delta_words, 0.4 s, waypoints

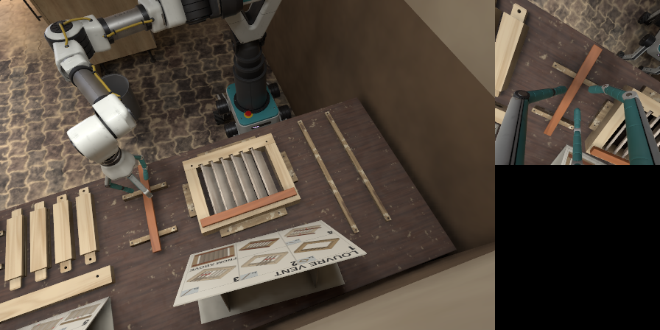R -373 834 347, 0 100 0, 95 -1 30, 52, tips 0 -32 200, 28 16 200, -29 16 200. Base. Camera 930, -5 89 44, 100 5 0

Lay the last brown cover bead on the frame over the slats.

R right 10 down 60 near 31 tipaway 0 open 1i501500501m500500500 B500500500
